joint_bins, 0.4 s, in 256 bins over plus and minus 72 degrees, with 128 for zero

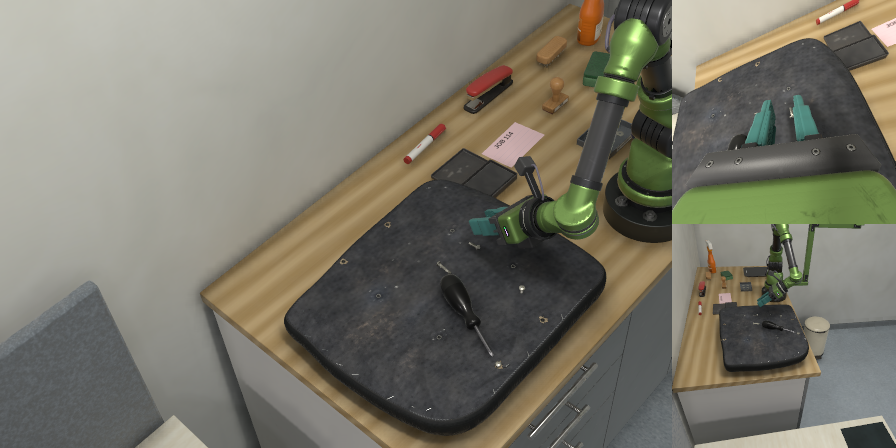R joints 10 18 18 121 -87 85 -58, 338 -135 159, -1 -80 -60, -98 11 -13, 28. Camera 1174 509 1271, -43 -55 -72, -70 70 -11

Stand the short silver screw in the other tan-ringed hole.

125 139 127 128 122 128 127 76
